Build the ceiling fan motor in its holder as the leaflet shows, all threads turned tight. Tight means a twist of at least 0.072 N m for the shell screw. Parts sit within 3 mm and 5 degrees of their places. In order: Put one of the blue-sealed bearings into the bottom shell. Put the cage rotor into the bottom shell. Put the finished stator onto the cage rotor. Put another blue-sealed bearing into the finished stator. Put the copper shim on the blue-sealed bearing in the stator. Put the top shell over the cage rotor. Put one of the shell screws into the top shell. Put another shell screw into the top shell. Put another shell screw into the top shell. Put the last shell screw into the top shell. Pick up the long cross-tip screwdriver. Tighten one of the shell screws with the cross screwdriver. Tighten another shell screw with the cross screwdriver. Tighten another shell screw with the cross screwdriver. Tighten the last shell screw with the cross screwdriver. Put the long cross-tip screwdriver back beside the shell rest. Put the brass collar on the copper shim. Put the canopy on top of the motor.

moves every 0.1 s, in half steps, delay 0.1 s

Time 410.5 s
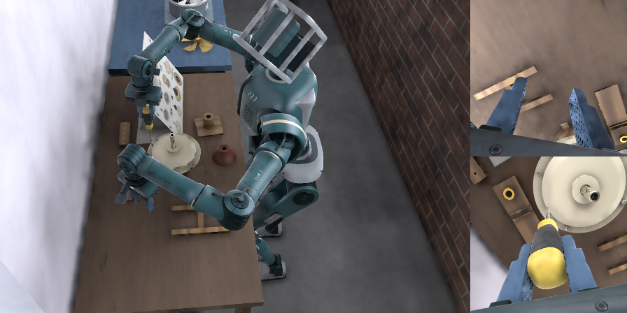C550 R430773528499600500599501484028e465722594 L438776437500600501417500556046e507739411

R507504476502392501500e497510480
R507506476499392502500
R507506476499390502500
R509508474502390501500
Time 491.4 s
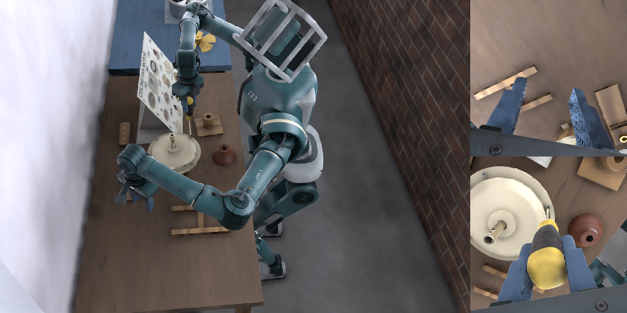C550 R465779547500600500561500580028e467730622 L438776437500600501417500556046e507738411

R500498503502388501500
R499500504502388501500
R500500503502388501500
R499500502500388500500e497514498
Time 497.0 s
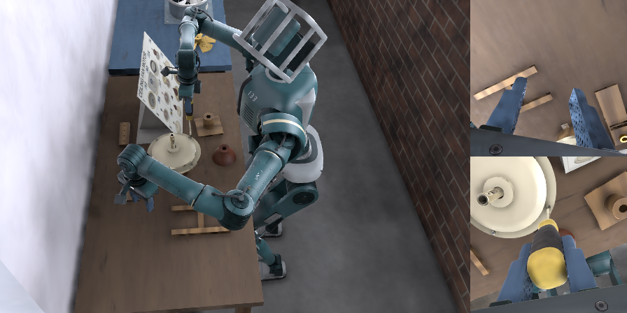C550 R465780548500600500500500600028e466735622 L438776437500600501417500556046e507738411

R499500502500388503500e497514498
R498500503502390501500
R498498503502396501500
R498500499500436500500
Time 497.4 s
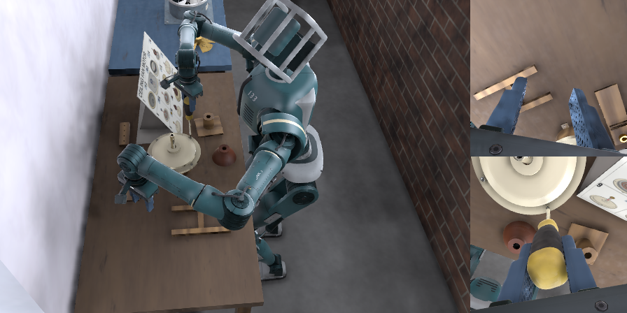C550 R465779548500600500432500574028e465739622 L438775437500600501417500556046e507738411

R500500500500478500500
hold
hold
R501508498
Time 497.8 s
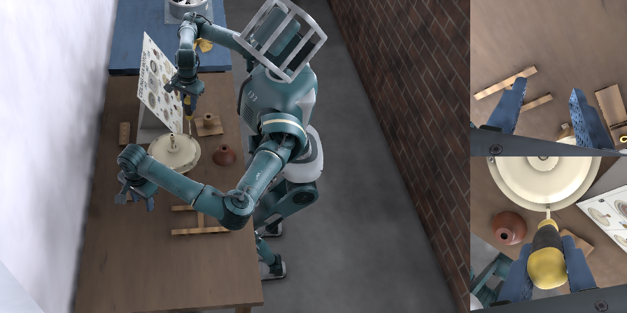C550 R465779548500600500414500551028e465740622 L438776437500600501417500556046e507738411

R501514498500508500500
R501510498500548500500
R501504498498592499500
R501504498498610499500e505480503
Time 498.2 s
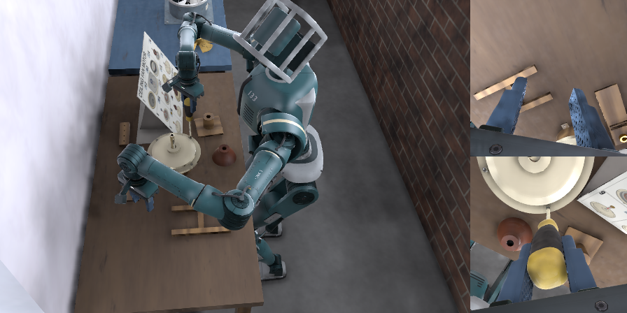C550 R465781548499600500423499564028e465741622 L438775437500600501417500556046e507738411

R502504497498614499500
R502504497498614499500
R502504497498614499500
R500504497498614499500
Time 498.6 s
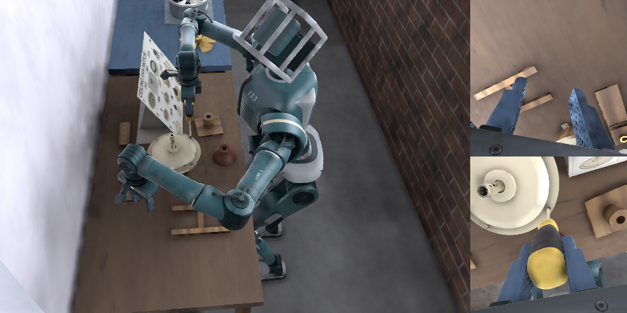C550 R465781548499600500508500600028e466737622 L438776437500600501417500556046e507738411

R500504497498614499500e506478502
R500504497497616498500
R500504497497616498500
R497504498498614499500
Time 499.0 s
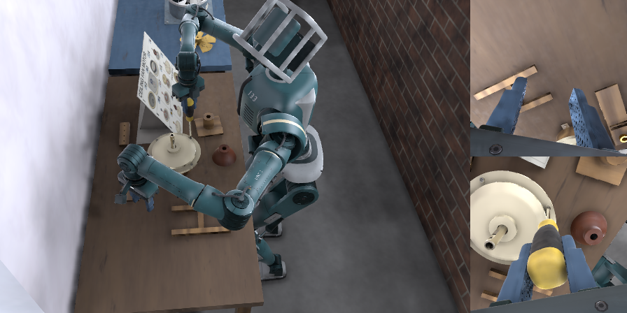C550 R465781547499600500581501559028e467732622 L438776437500600501417500556046e507739411

R497504498498614499500e507476500
R498504499498614499500
R498506499498614499500
R498506499498614499500
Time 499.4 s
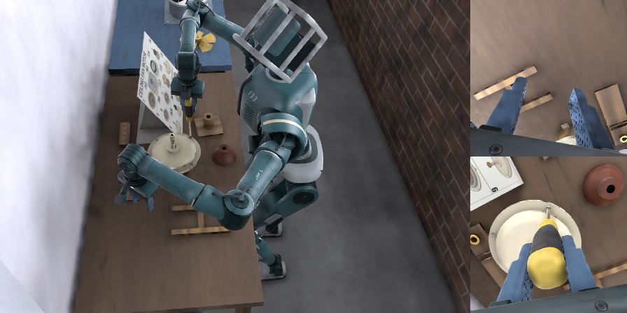C550 R465781547499600501597501477028e468727622 L438775437500600501417500556046e507738411

R497506500497614498500
R499506502497614498500e512474504
R499506502498616499500
R500506500498616499500
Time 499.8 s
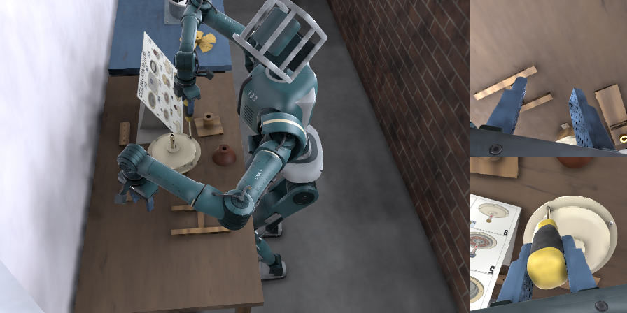C550 R464781547500600500545500411028e470722622 L438775437500600501417500556046e507738411

R499506502498614499500
R500506503498614499500
R502504501498606499500
R502498501498560499500
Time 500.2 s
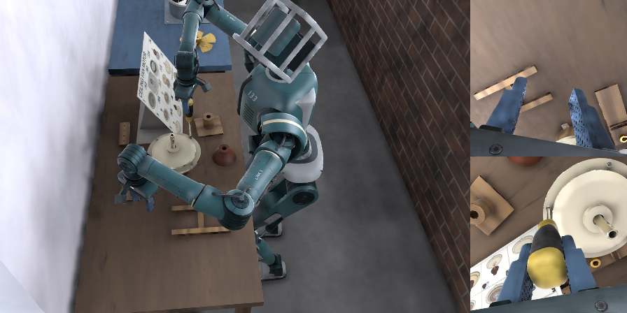C550 R464781548500600500461500408028e473717622 L438776437500600501417500556046e507738411

R500492500498504499500
R498490499498450499500e498506503
R498494499500410500500e492516501
R500498497500392503500
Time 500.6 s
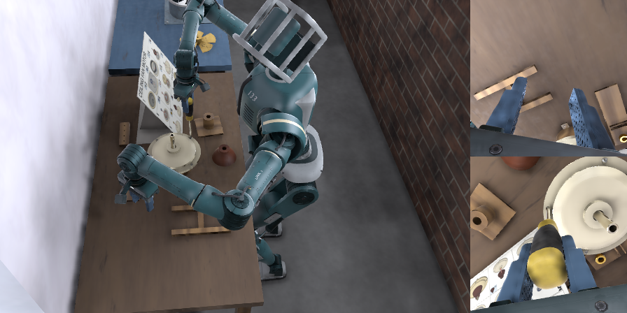C550 R464780548500600500472500404028e473716622 L438775437500600501417500556046e507738411

R500500497500388503500
R500500497500388500500
R501500498500388500500
R501500498500388503500e493520500
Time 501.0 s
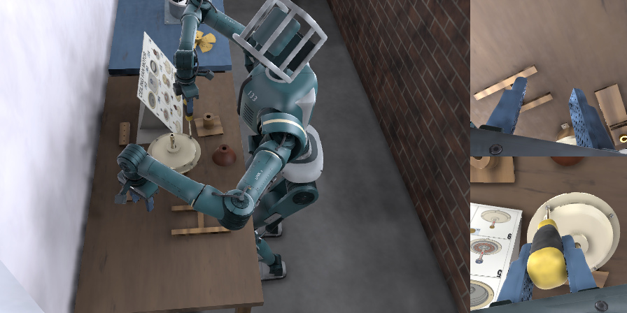C550 R464780547500600500554500416028e470722622 L438775437500600501417500556046e507738411

R503500500500388503500
R503500500500388500500
R503500500500388500500
R503500500502388501500e492518497
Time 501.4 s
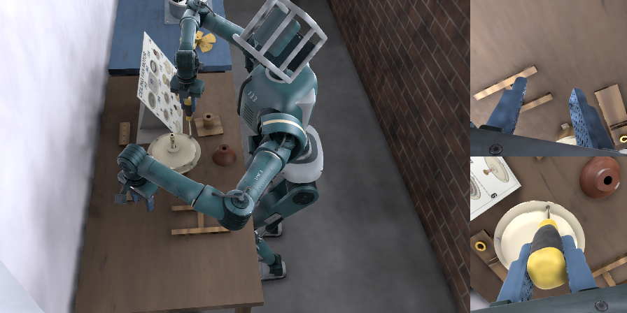C550 R464780547500600500599500486028e468727622 L438775437500600501417500556046e507739411

R503500500502388501500
R502500501500388500500
R503500502500388500500
R502500501499390502500e496516502
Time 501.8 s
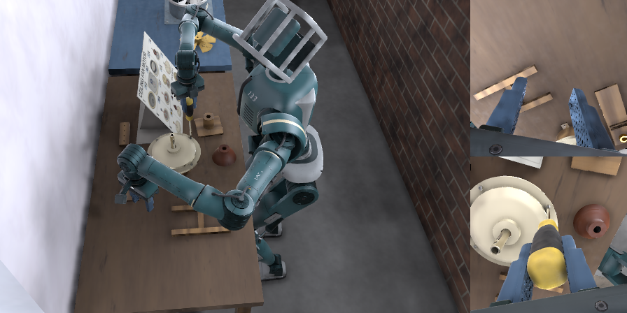C550 R465780547500600500576500565028e467732622 L438776437500600501417500556046e507738411

R500500503500388503500
R500500503502388501500
R500500503502388501500
R499500502500388500500
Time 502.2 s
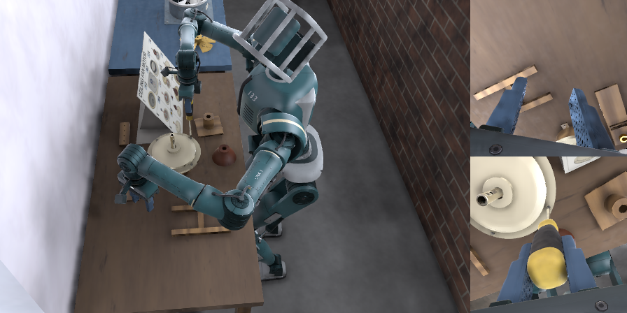C550 R465780548500600500500500600028e466737622 L438776437500600501417500556046e507738411

R499500502500388500500e497516500
R499500502500388503500e502498501
R499498502500396503500e504488505
R499498502500436500500
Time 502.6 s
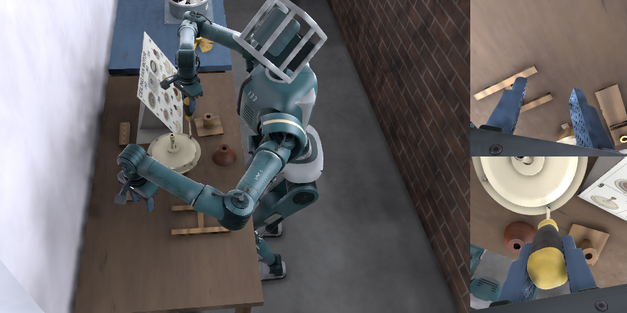C550 R465780548500600500425500566028e465739622 L438776437500600501417500556046e507739411

R499500502500478500500
hold
hold
R500506500
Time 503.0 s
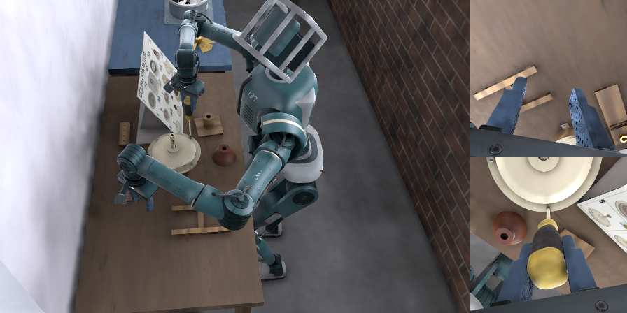C550 R465780548500600500414500551028e465739622 L438776437500600501417500556046e507738411

R500512500500508500500
R501510498500548500500
R502504497500592497500e503484502
R502504497500610497500
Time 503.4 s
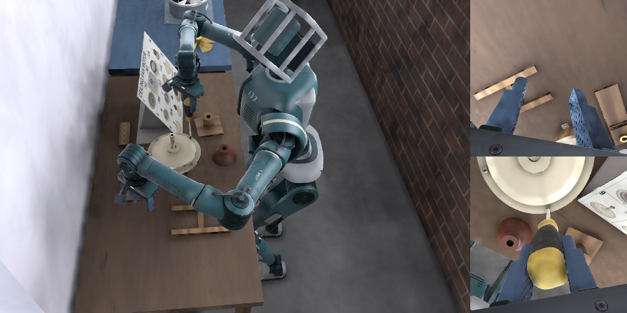C550 R465781548500600500429500571028e465739622 L438775437500600501417500556046e507738411

R502504497498614499500
R501504498498614499500e506480502
R501504498500614497500
R500504497500614497500
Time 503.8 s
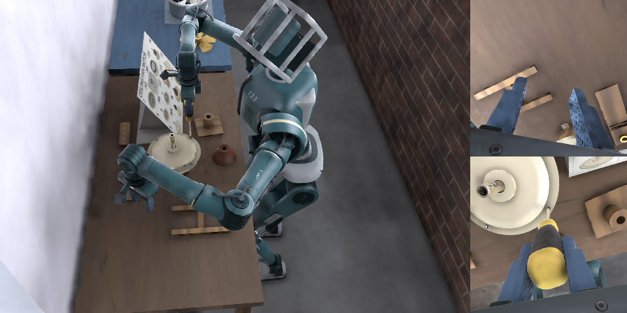C550 R465781548500600500507500600028e466734622 L438776437500600501417500556046e507738411

R500504497500614497500
R500504497498616499500e506480499
R500504497498616499500
R500504497498614499500e507476500
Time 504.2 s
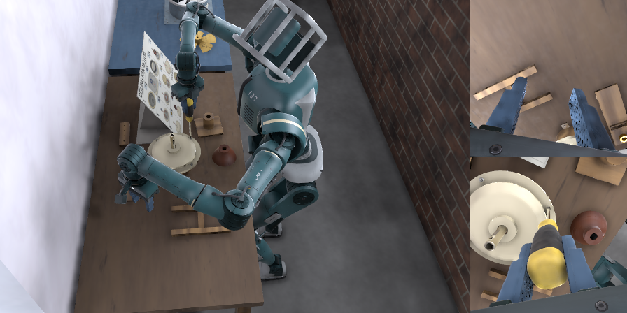C550 R465781547500600500581500558028e467730622 L438775437500600501417500556046e507738411

R498504499498614499500
R498504499498614499500
R498504499498614499500e510476500
R498504499498614499500
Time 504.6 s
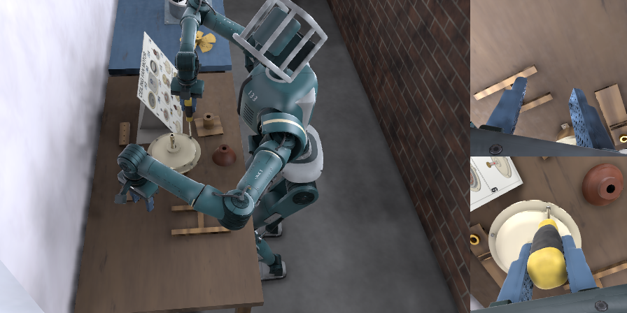C550 R464781547500600500597500476028e469725622 L438776437500600501417500556046e507738411

R498504499498614499500
R497504500498614499500
R499504502498614499500e513472499
R499504502498614499500
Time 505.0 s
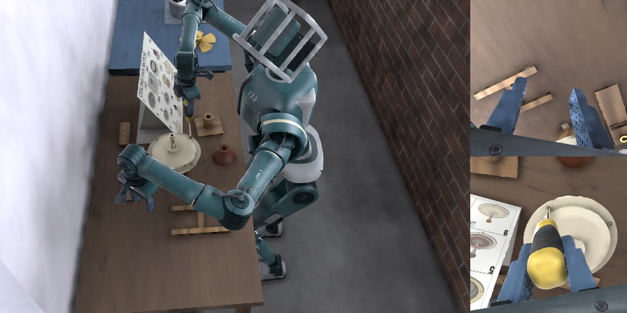C550 R464781547500600500545500411028e471720622 L438775437500600501417500556046e507738411

R502506501498614499500
R502506501498614499500e516470494
R502504501498606499500
R500498500500562497500
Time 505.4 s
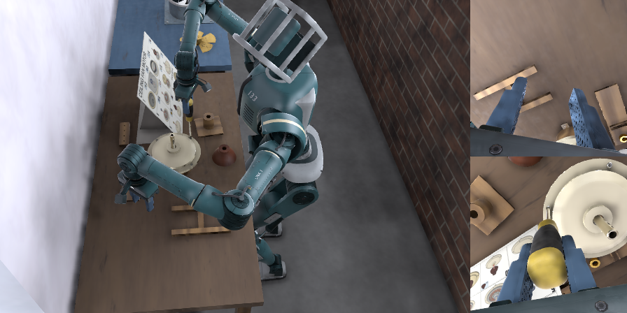C550 R464781548500600500462500407028e475713621 L438776437500600501417500556046e507738411

R498490499501506498500
R500490497500450500500
R500496497500408500500
R500500497500392500500
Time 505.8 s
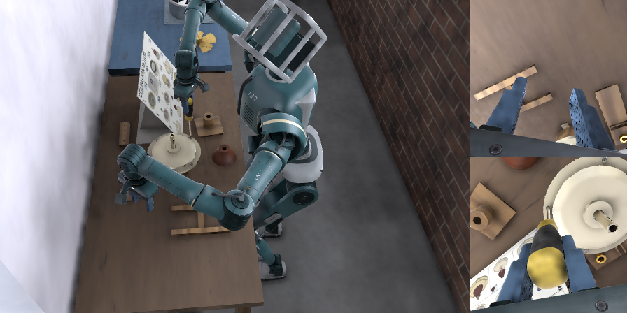C550 R464780548500600500472500404028e475712621 L438775437500600501417500556046e507738411

R500500497500388500500
R501500498499388502500e489522502
R501500498499388502500
R501498498500388500500
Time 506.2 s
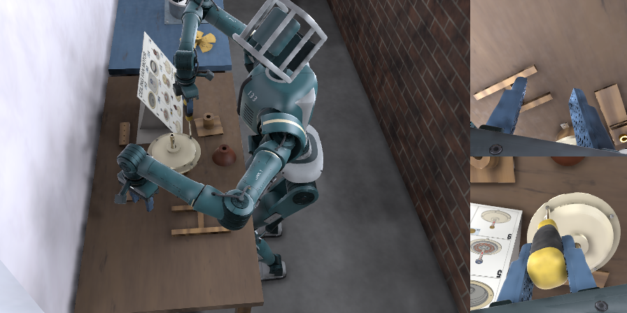C550 R464780547500600500544500410028e472718621 L438775437500600501417500556046e507738411

R503500500500388500500
R503500500500388500500
R503500500502388501500e493518500
R503500500499388502500
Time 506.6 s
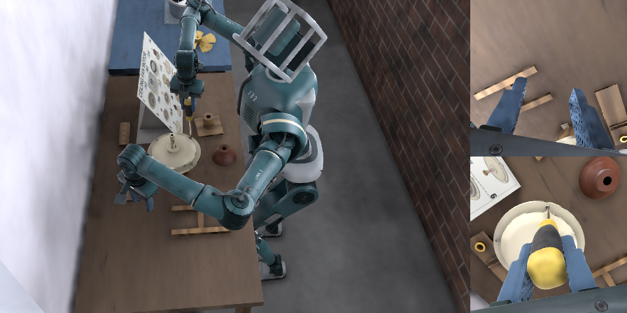C550 R464780547501600500599499486028e469725622 L438776437500600501417500556046e507738411

R503500500499388502500
R503500502500390500500
R502500501502388501500
R500500503502388501500e494518501
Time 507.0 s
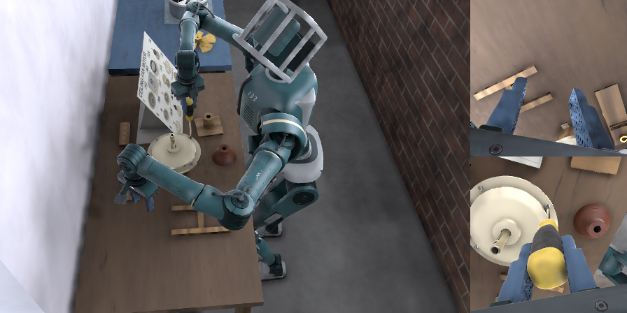C550 R465780547500600500576500565028e467730622 L438775437500600501417500556046e507738411

R500500503500388500500
R500500503500388500500
R500500503500388500500e496518499
R500500503500388500500
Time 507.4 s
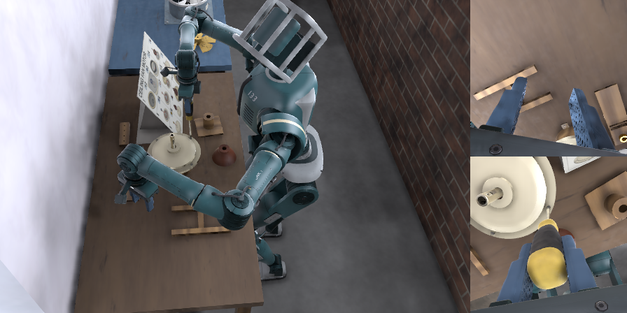C550 R465780548500600500511500599028e466735622 L438775437500600501417500556046e507738411

R499500502500388503500
R499500502500388503500
R499500502500396500500e497514498
R499500502500436500500
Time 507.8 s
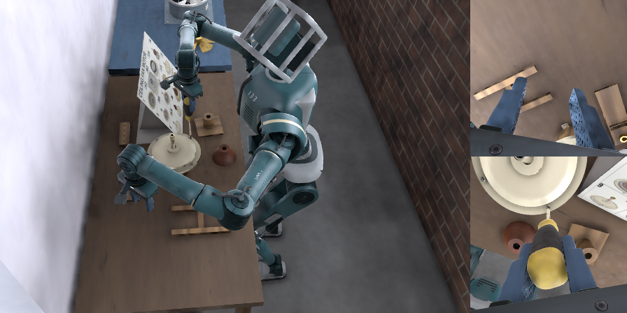C550 R465780548500600500425500566028e465739622 L438776437500600501417500556046e507738411

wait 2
R500498500500500500500
hold
R498500499
R498508499
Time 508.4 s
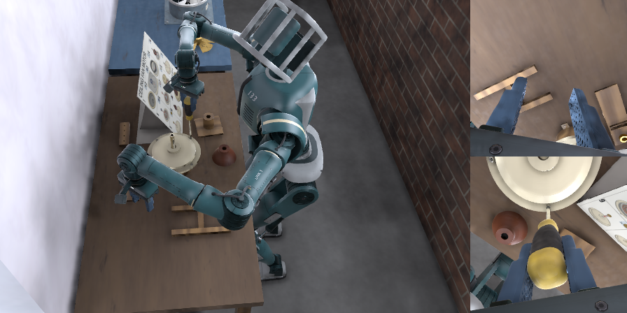C550 R465780548500600500414500551028e465740622 L438776437500600501417500556046e507738411

R501514498500506500500
R503510500500536500500
R501504498500570500500
R501504498500586497500
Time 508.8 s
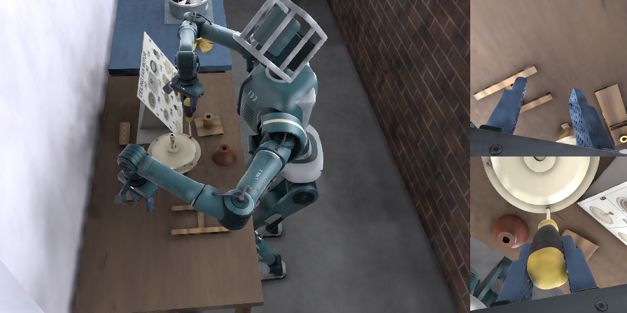C550 R465781548500600500417500556028e465740622 L438775437500600501417500556046e507738411

R501504498500590497500e503486502
R501504498498590499500
R502504497498588499500
R502504497500588497500
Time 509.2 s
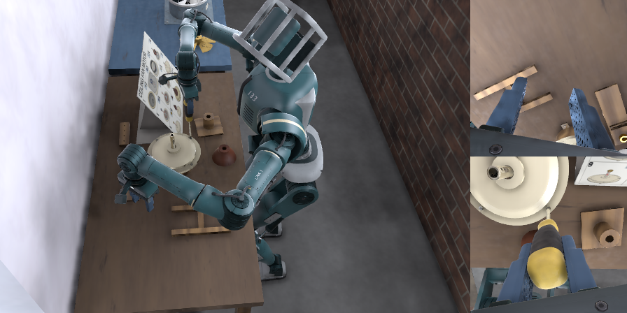C550 R465781548500600500475500597028e466737622 L438776437500600501417500556046e507738411

R501504498500590497500e504482501
R501502498498590499500
R501502498498588499500
R500502497500588497500
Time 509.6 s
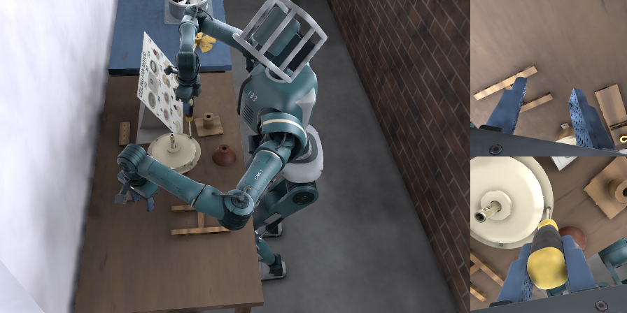C550 R465781548500600500541500591028e466733622 L438775437500600501417500556046e507738411

R500502497500588497500
R500502497498588499500
R500502497498588499500e507480500
R500500500500500500500
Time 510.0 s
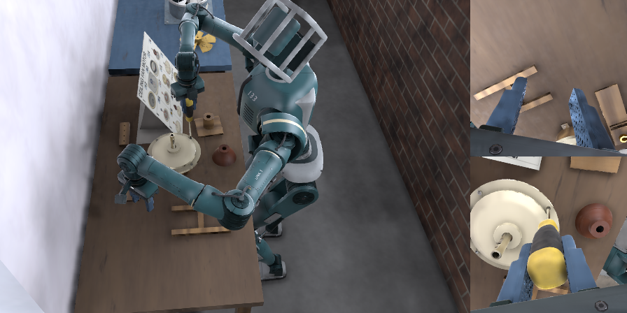C550 R465781547500600501585500553028e467730622 L438776437500600501417500556046e507738411

hold
hold
hold
hold
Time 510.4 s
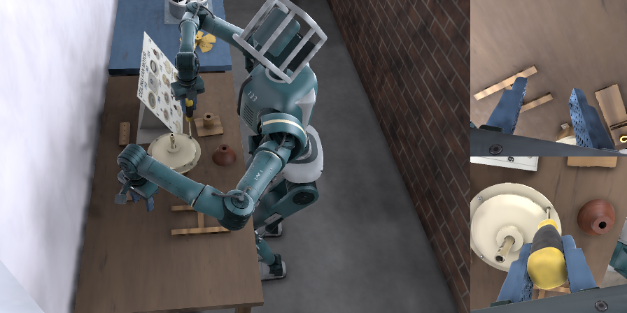C550 R465781547500600501589500546028e467730622 L438776437500600501417500556046e507739411

R500500500500504500500
R500502500500530500500
R498504499500554500500
R498504499500540500500
